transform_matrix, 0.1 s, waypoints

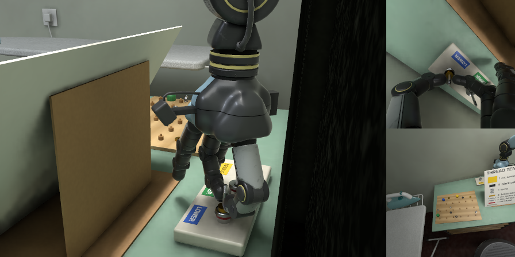R 787 -117 810, 0 -1 -100, -57 82 0, 11, tips 0 -21 158, 30 105 171, 0 13 160, -30 106 170. Camera 843 -566 1077, -21 92 -34, 97 23 2
matrix: -0.819 -0.573 -0.005 0.787 -0.573 0.819 -0.007 -0.117 0.008 -0.003 -1.000 0.810; gripper: 0.011; thumb: 0.000 -0.021 0.158; index: 0.030 0.105 0.171; middle: 0.000 0.013 0.160; ring: -0.030 0.106 0.170

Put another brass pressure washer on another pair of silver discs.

matrix: -0.819 -0.573 -0.005 0.787 -0.573 0.819 -0.007 -0.113 0.008 -0.003 -1.000 0.843; gripper: 0.028; thumb: 0.000 -0.029 0.159; index: 0.030 0.120 0.161; middle: 0.000 0.024 0.160; ring: -0.030 0.119 0.161
